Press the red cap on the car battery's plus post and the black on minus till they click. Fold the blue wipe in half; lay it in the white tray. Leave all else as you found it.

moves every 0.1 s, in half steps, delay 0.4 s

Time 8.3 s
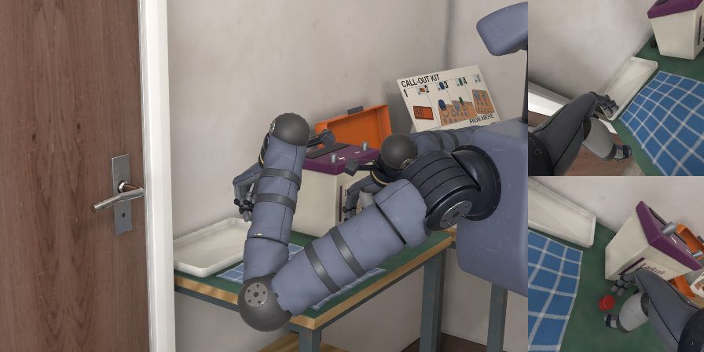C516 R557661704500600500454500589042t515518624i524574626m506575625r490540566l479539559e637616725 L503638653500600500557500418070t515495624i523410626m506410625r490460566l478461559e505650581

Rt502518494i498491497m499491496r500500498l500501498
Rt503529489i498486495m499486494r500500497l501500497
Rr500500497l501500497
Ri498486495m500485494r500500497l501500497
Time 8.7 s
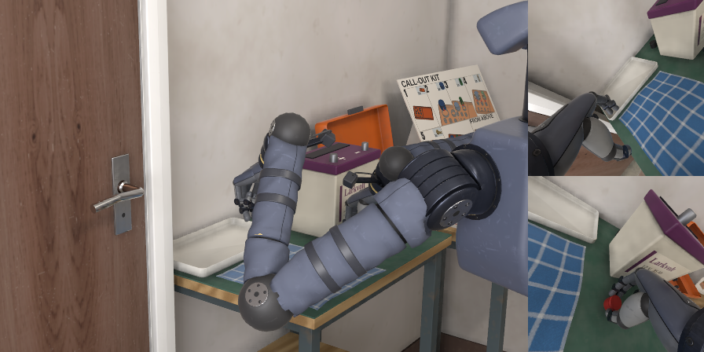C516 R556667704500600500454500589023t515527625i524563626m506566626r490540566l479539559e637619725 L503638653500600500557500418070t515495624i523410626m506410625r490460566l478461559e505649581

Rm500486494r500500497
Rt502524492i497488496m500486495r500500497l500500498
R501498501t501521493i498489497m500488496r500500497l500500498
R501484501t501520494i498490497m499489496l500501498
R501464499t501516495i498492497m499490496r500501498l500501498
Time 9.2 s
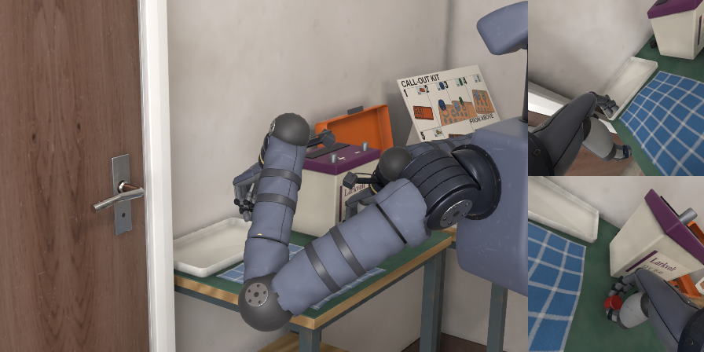C516 R556667704500600500454500589020t516529624i524562625m506565625r490540562l479539556e637619725 L503638653500600500557500418070t515495624i523410626m506410625r490460566l478461559e505650581

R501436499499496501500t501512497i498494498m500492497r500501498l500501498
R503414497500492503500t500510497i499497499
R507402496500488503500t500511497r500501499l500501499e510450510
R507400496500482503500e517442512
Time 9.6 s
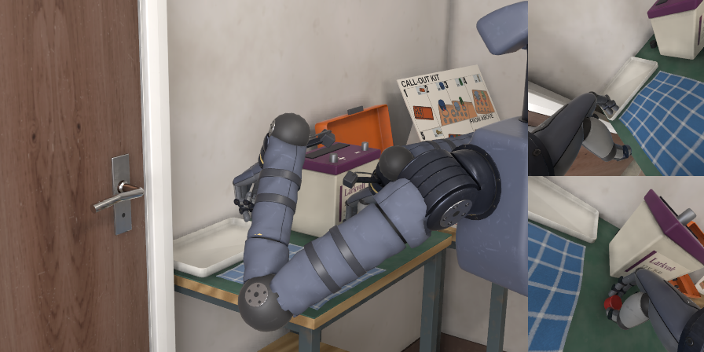C516 R556666704500600500454500589020t515529624i524562626m506565626r490540559l479540553e637618725 L503638653500600500557500418070t515495624i523410626m506410625r490460566l478461559e505650581

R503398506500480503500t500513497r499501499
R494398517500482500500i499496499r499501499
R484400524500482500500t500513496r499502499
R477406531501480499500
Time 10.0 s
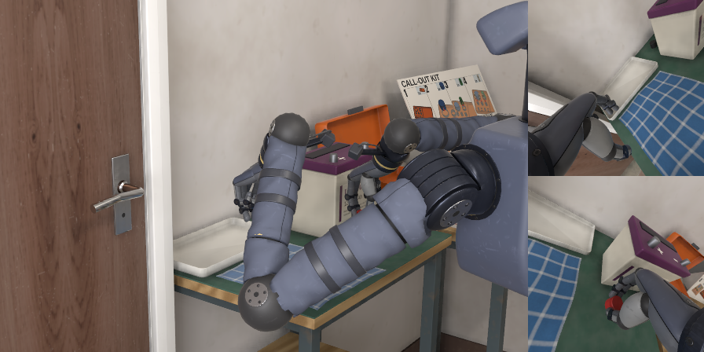C516 R557649704499600500450499586020t515528624i523560625m507565625r490541557l478541551e638610726 L503638653500600500557500418070t515495624i523410626m506410625r490460566l478461559e505650581

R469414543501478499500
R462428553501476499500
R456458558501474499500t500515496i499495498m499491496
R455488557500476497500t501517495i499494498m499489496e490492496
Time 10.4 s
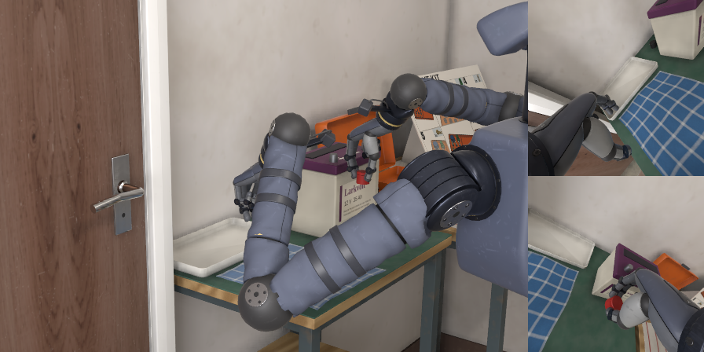C516 R556627707498600500438499578020t515528624i523561625m507565625r490542556l478541551e640599727 L503638653500600500557500418070t515495624i523410626m506410625r490460566l478461559e505650581

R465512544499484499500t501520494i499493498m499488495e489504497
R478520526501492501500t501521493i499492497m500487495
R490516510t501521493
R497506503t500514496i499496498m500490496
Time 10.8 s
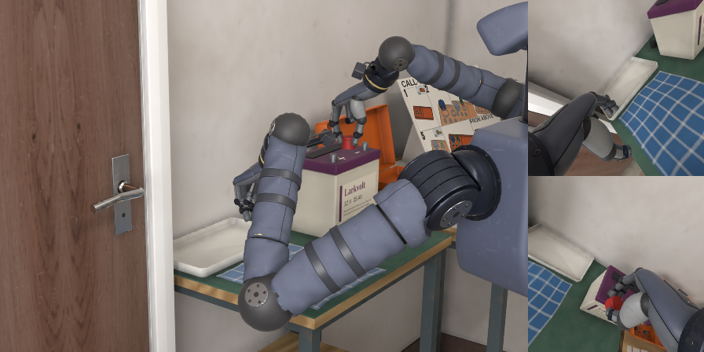C516 R548612717500600500425499566020t515529624i523561625m506565625r490543556l478541551e638593726 L503638653500600500557500418070t515495624i523410626m506410625r490460566l478461559e505650581

Ri499496499
Rt500514496i499496499
hold
R500504500
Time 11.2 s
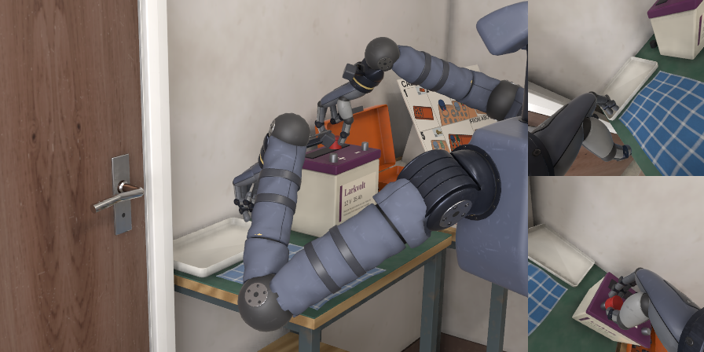C516 R543615724500600500420500560019t515529624i524560625m506565625r490543556l478541551e637594726 L503638653500600500557500418070t515495624i523410626m506410625r490460566l478461559e505650581

R499510499
R499512499
R500512500
R500512500
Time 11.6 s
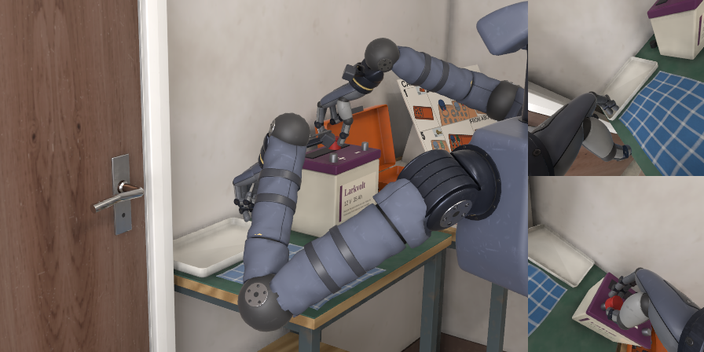C516 R542615724500600500420500560019t515529624i524560625m506565625r490543556l478541551e637594726 L503638653500600500557500418070t515495624i523410626m506410625r490460566l478461559e505650581

R501512499t499513496i499496499m500491496
R501510499
R500510500
R500512500
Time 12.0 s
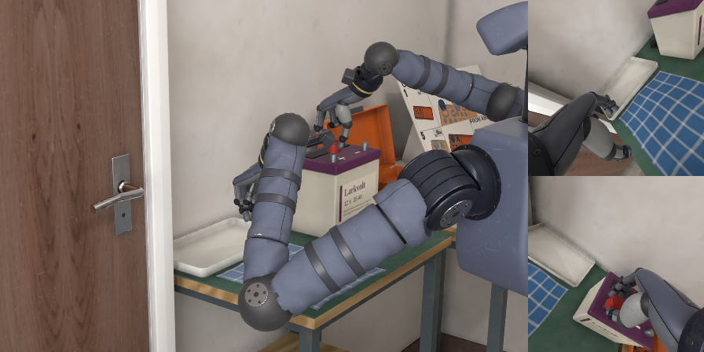C516 R542617723500600500420500560019t515529624i524560625m506565625r490543556l478541551e637595726 L503638653500600500557500418070t515495624i523410626m506410625r490460566l478461559e505650581

R500512500t500514496m500490496
R500510500
R500510500
R501512499
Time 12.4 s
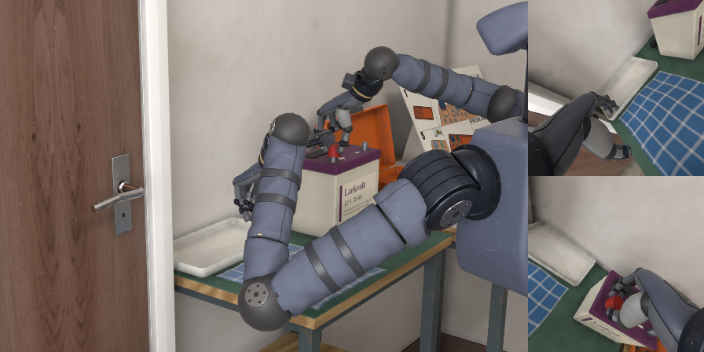C516 R542620723500600500420500560020t514529624i524560625m506566625r490543556l478541551e637597726 L503638653500600500557500418070t515495624i523410626m506410625r490460566l478461559e505650581

R501512499
R500514500499500499500t501516495i499495498m500489496
R500518500t501519495i499493498m500488496
R501522501t502522493i499492498m500486495
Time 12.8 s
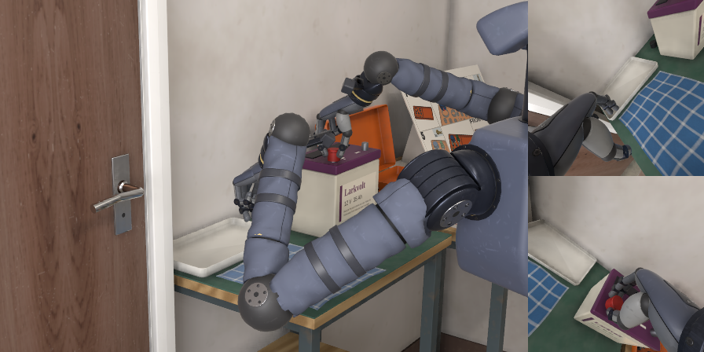C516 R542622723500600500420500560019t514529624i524560625m506566625r490543556l478541551e637598726 L503638653500600500557500418070t515495624i523410626m506410625r490460566l478461559e505650581

R503526500t502524492i499491497m500485494
R499500501500500500500t502523492
R499500501499500499500t503522492i498490496m500487496
hold
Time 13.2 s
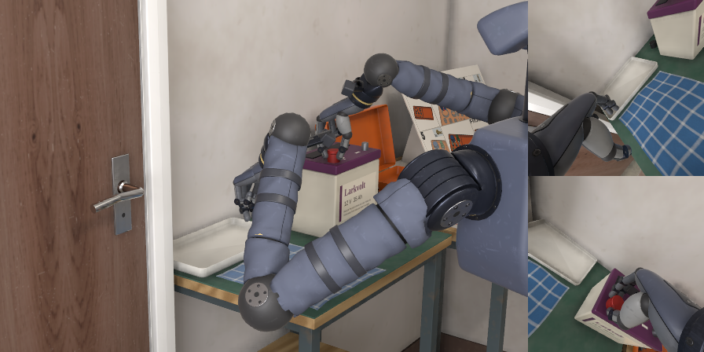C516 R542623723499600500420499560019t514529624i524560625m506566625r490543556l478541551e637599726 L503638653500600500557500418070t515495624i523410626m506410625r490460566l478461559e505650581

hold
hold
hold
R501502499499500499500t502518494i498493497m500490496 L500504520501506501500t500495500i500502500m500503500e494490497
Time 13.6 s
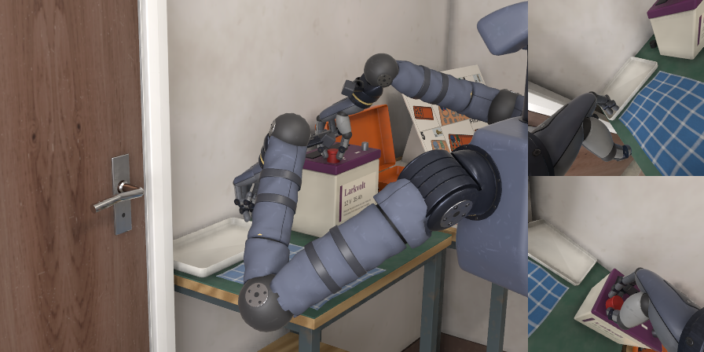C516 R542623723499600500420499560018t515529624i524559625m506565625r490543556l478541551e637599726 L503638653500600500557500418070t515495624i523410626m506410625r490460566l478461559e505650581

R501500499t501507498i499497499m500496499 L502510542503514503500t500487500i500511500m500512500e487480498
R500486500t500499500i500501500m500501500 L501514568504522502500t500487500m500512500e483474505
R503470497t500499500 L504518588506528503500t500495500i500511500m500510500e489486527
R507450485t500498500i500501500m500501500 L505522601507532504500t500497500i500505500
R518444466500498500500t500497500i500502500m500502500 L506522605508534503500t500498500i500504500
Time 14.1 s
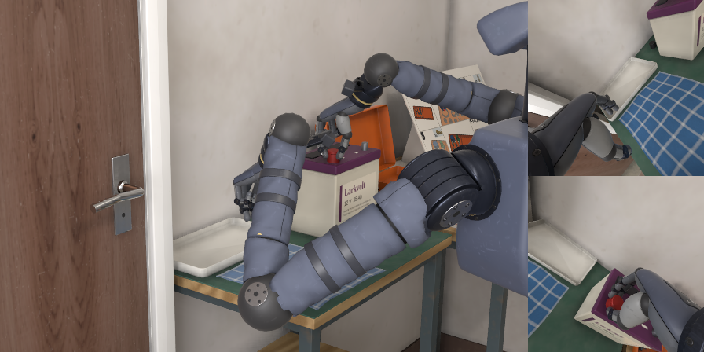C516 R542623723500600500420499560018t515530624i524559625m506566625r490543556l478541551e637599726 L503639654500600500555500417069t515495624i523411626m506411625r490460566l478461559e504649581

R531464440500496500500t500493500i500510500m500506500r500499502l500499501 L506522608510534504500t500499500
R541490422500494500500t500485501i500518501m500514500r500498504l500499503 L504524609510534504500t500493499i500505499m500505499r500500498l501500499
R539510413499494499500t500485501i500519501m500514500r501497505 L504524609510536504500t500498500i500501500m500501500r499500500l501500500
R530524413499494499500t500489500r500499506l501499505e496504498 L503522608510536504500t499500500i500499500m500499500r500500501
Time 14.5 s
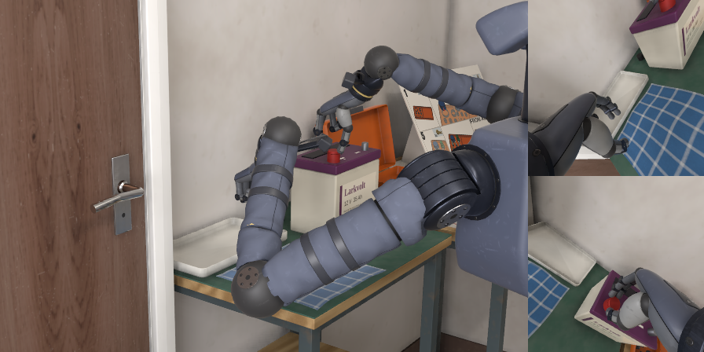C516 R543617722500600500420500560022t515528624i524561625m506568626r490543556l478541551e637596726 L503642672498600503538504408045t515484624i523424626m506424625r490460566l478461559e502646587

R509548420500494497500e486512497 L503524608510534504500r500500501l500500501
R490566435500494497500r500501503l500500503 L503524608510534504500
R479574449499494499500i499501499r500500502l500500502 L503524610508534506500t500501500
R475572460r500500502 L503524610508534506500
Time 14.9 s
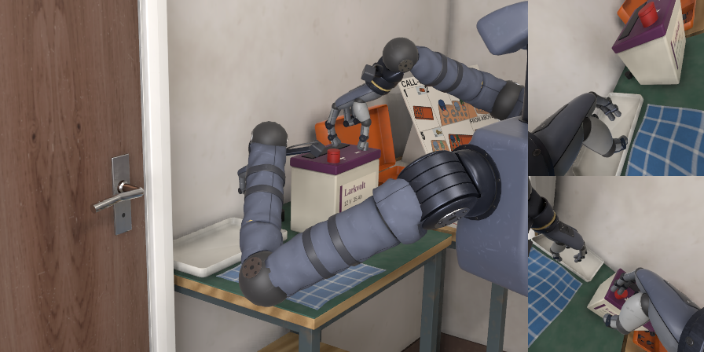C516 R550613707500600500418500557051t515514625i524578626m506581626r490541560l478540553e639594727 L504647695497600509513510401036t515479624i523428625m506427625r490460565l479461559e505647602

R479556473 L505522603510534504500
R485536481500498500500l501500501 L503520593508530503500
R493516490 L504514574507524504500
L504510551506516503500
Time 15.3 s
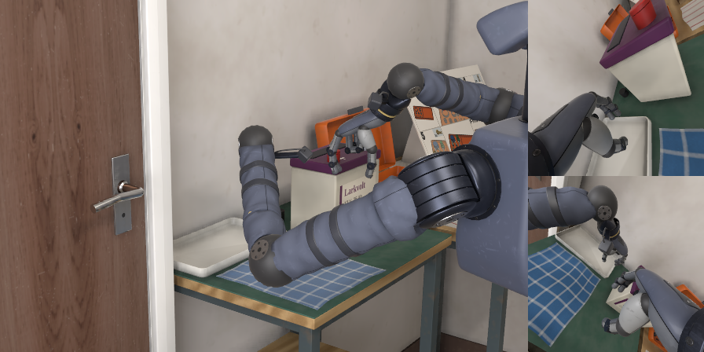C516 R550626692501600500415500553060t515509624i524583626m506584626r490541564l478540558e634599725 L504652719497599515487515402041t515481624i523426625m506425625r490460566l479461560e509644618

L502504526504508502500
R500500500
hold
hold
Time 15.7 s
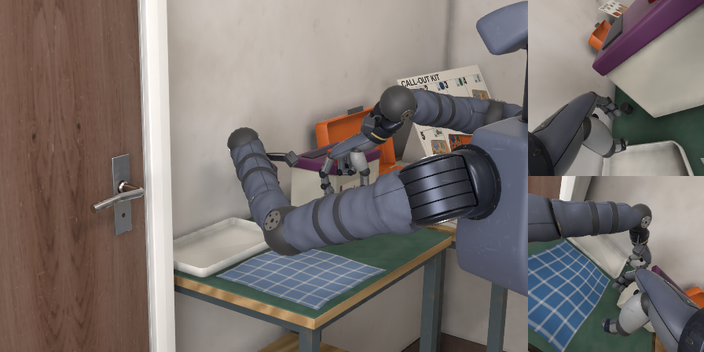C516 R546635688501600500415501552060t515509624i523584625m506584626r490541566l479540559e630604723 L505657739498598520466519408041t515481624i523426625m506425625r490460566l479461560e516636635

L511502514
L522502529
L533504540
L536510546
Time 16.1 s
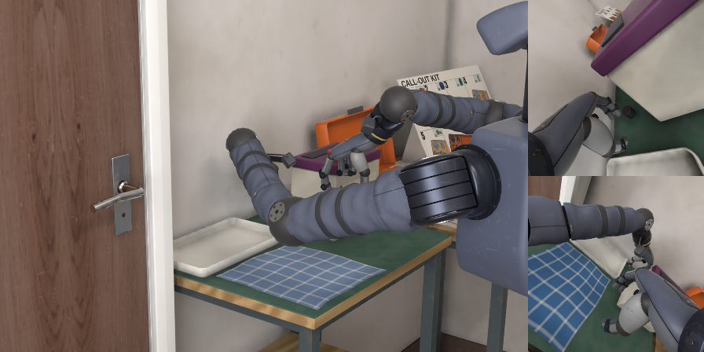C516 R546635688501600500415501552060t515509624i523584625m506584626r490541566l479540559e630604723 L505657742499598522462520409041t515481624i523426625m506425625r490460566l479461560e517634638

L527524535
L514536517t500496500i500504500m500503500
L503542503t500488500i500512500m500511500
L500534500i500512500m500511500
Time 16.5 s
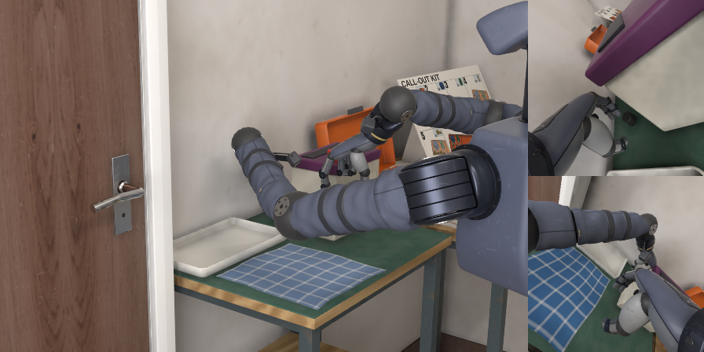C516 R546635688501600500415501552060t515509624i523584625m506584626r490541566l479540559e630604723 L509658747499598522462520409041t515481624i523426625m506425625r490460566l479461560e521632642

L500518500t500498500i500502500m500501500
L500506500t501487497i499506498m500505498r500500498l500500498
Lt503473490i498512495m500511495r500500497
Lt504466486i498517494m500516494r500500497l501500497
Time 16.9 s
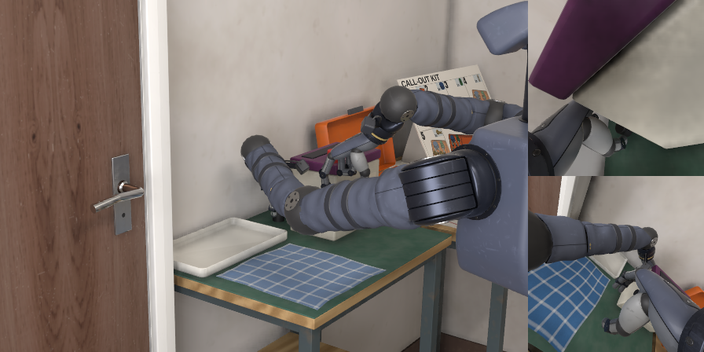C516 R546635688501600500415501552060t515509624i523584625m506584626r490541566l479540559e630604723 L513665752499598522463520409032t515477624i523430626m506429625r490460566l479461560e525632646

Lm499516493r500500497
Li498518494m499517493r500500497l501499498
Lr500500497l501500498
Lt503470487i497517494r500500497l500500498
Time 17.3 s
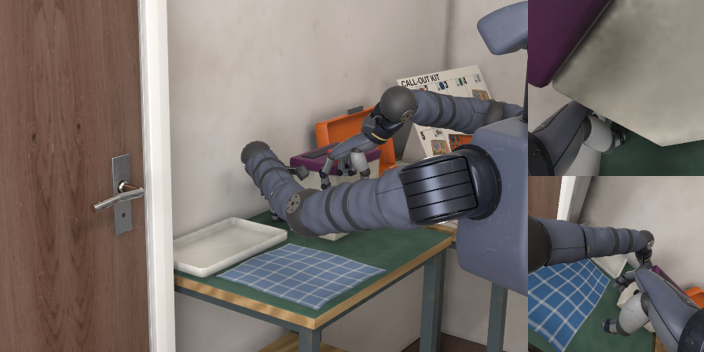C516 R546635688501600500415501552060t515509624i523584625m506584626r490541566l479540559e630604723 L513667752498597522463520409022t515471624i523435625m506433625r490460564l478461558e526633646

L500498500t503472489i497515495m500515494l500500498
R504506499 L500484500t503473489i497514495r500499497l500500498
R511514497 L500462500t503474490i497513496m500514495l500499498
R520524495 L499432499500498500500t503475491m500513495l500499498
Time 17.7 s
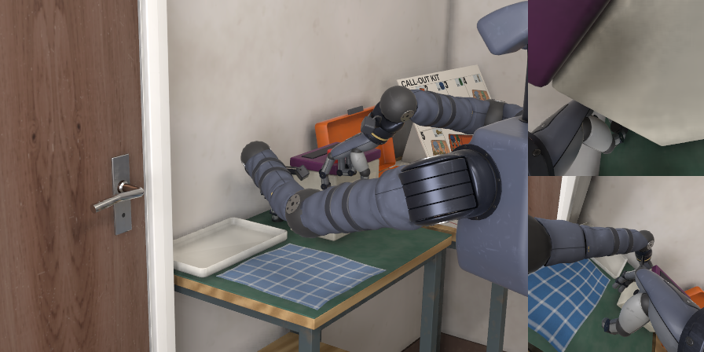C516 R546635688501600500415501552060t515509624i523584625m506584626r490541566l479540559e630604723 L512667752498598522463520409020t515470624i525436625m506434625r490460561l479460555e526633646

R527532494 L496410493499494501500t503476491i497512496r500499499
R533540494 L493398487500492503500m500512495l500499499
R537546492 L490396484500488503500t502477492i498512496r499499499
R537550492e532524511 L498396483500484503500r499499499
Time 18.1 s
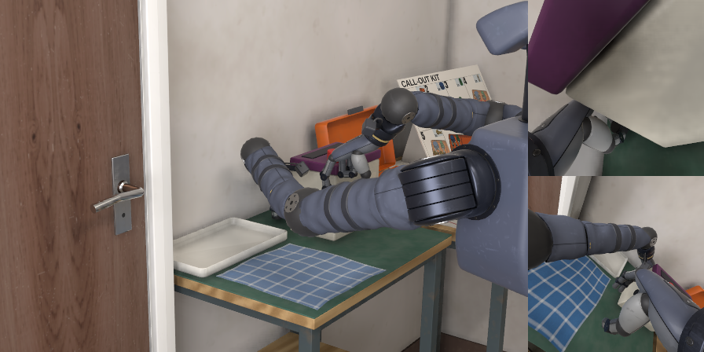C516 R547636688501600500415501552060t515509624i523584625m506584626r490541566l479540559e631605724 L512663752498598522463520409020t515470624i524436625m506434625r490459558l479460553e525632646

R537548492 L513396488500484503500r500499499
R534542492 L537404495500484503500r500499499
R528534495 L564418503500484503500
R518524496 L582434510500484503500t502476491
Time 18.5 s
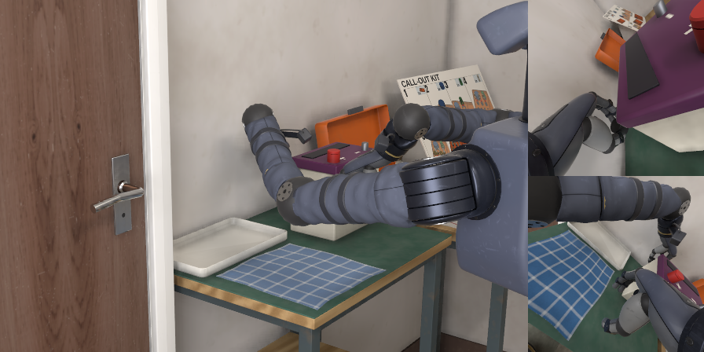C516 R554645686501600500415501552060t515509624i523584625m506584626r490541566l479540559e636610726 L511643750495597522468519407021t515470624i523436625m506434625r490458557l478459551e521625645

R514516498 L590446513500484503500
R507508499 L599458514500484503500
L603466512501484501500
L604478508500484497500e536482526
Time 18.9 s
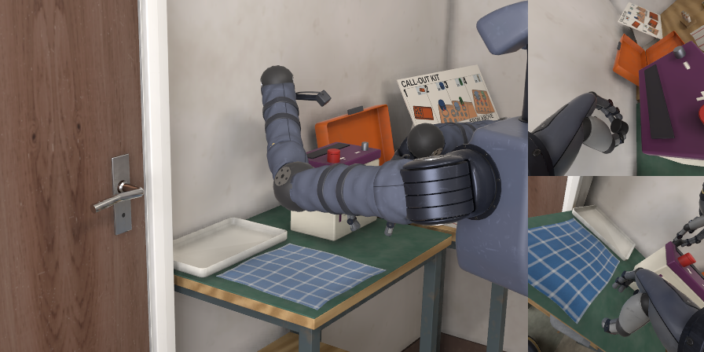C516 R561654685501600500415500552060t515509624i523584625m506584626r490541566l479540559e642615727 L518622748491597521479519404021t515471624i524436625m506434624r490457556l478458551e520619647

L605490505500484494500e525472520
L598500501500484494500e515468513
L586508498500486494500e508464509
L561518494500490494500e500474503
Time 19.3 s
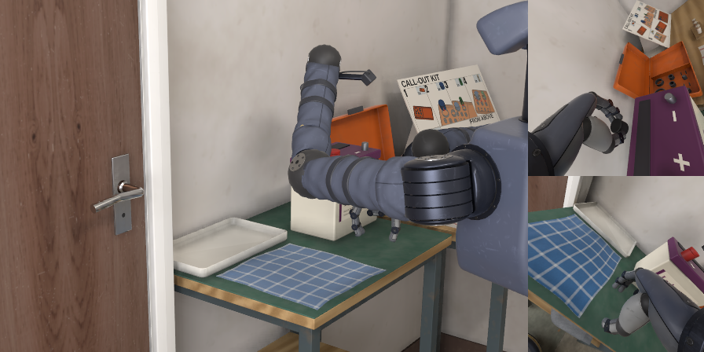C516 R563656685501600500415501552060t515509624i523584625m506584626r490541566l479540559e643616727 L538613751487597520491519402021t515471624i524436625m506434624r490457556l478458551e528615654

L531522492e490486496
R499500499 L511514495
L503506497
hold
